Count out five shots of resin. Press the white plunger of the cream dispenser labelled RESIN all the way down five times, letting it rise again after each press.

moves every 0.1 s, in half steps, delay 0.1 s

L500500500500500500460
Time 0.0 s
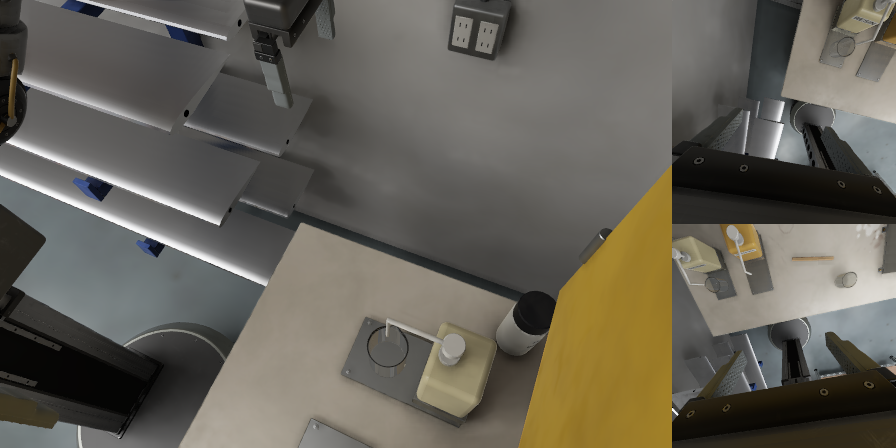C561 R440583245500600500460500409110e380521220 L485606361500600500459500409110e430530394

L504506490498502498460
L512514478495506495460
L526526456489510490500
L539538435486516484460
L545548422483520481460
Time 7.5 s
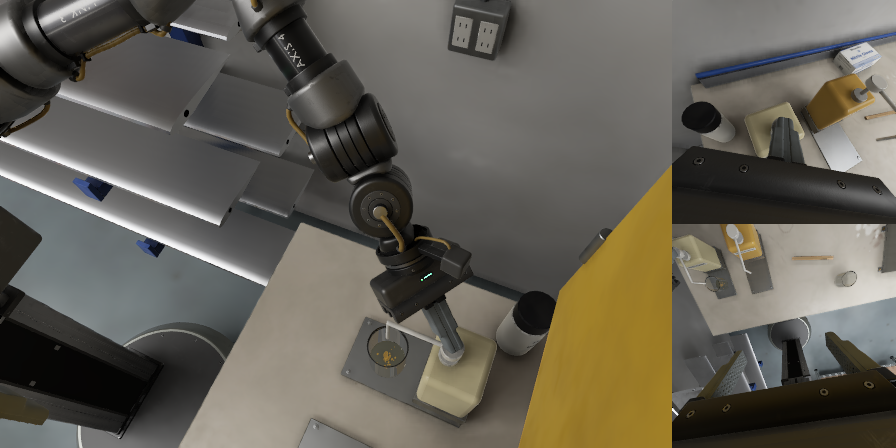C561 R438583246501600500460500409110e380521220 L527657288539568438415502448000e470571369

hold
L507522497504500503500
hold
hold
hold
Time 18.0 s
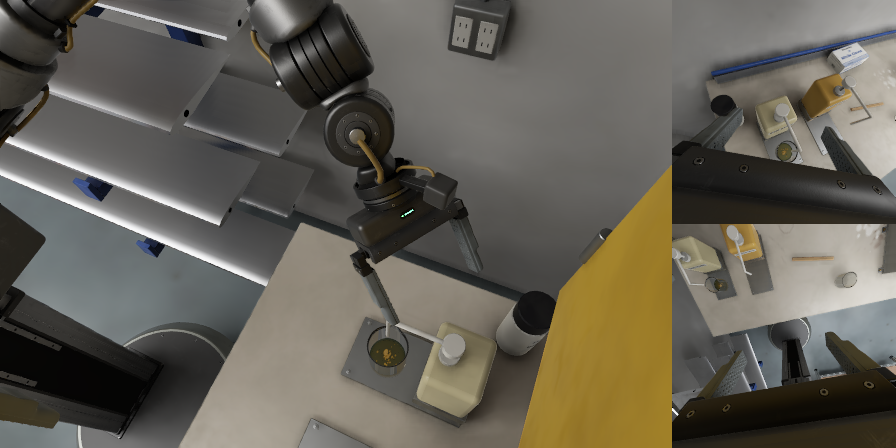C561 R440583245500600500459500409110e381521220 L521638299536572441414500448110e460556382

hold
hold
hold
hold
hold
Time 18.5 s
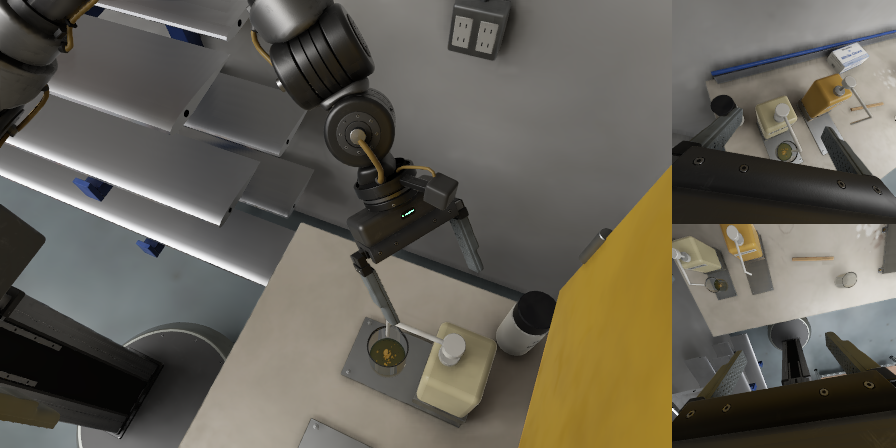C561 R440584245500600500459500409110e381521220 L521638299536572441414500448110e460556382

hold
hold
hold
hold
hold
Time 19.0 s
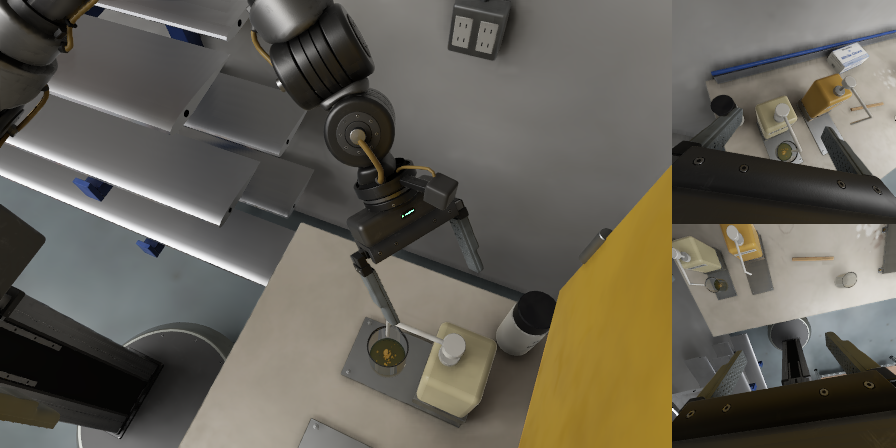C561 R440584245500600500459500409110e381521220 L521638299536572441414500448110e460556382

hold
hold
hold
hold
hold
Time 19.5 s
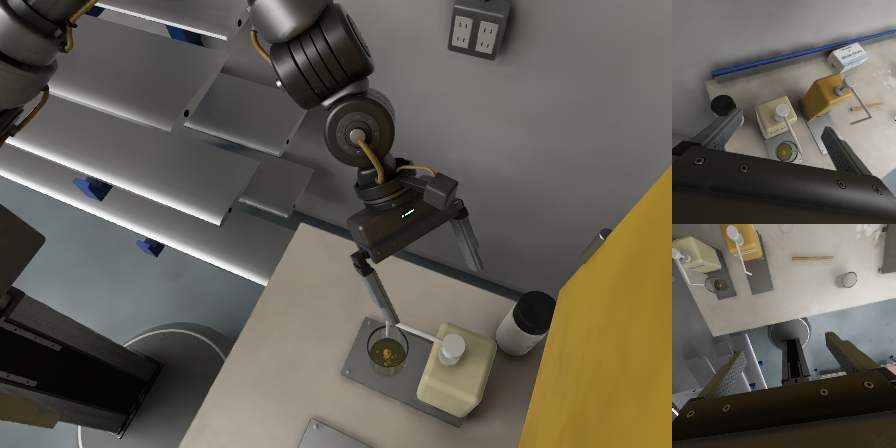C561 R440584245500600500459500409110e381521220 L521638299536572441414500448110e460556382

done
